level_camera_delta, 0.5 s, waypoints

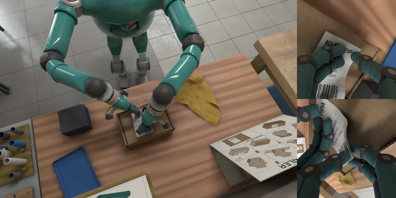R -40 749 225, 57 81 -13, -64 54 55, 0, tips 0 -2 143, 12 12 149, -12 9 147. L -16 766 153, -31 89 -33, -58 -45 -68, 8, tips 0 15 145, 12 -9 144, -12 -10 145. Base. Camera 1646, 1 93 36, 100 -1 0

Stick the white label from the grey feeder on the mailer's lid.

R503498497500500500502t500497500i500504500m500504500 L499512498501500500512t500500501i500486506m500490505 B500500500
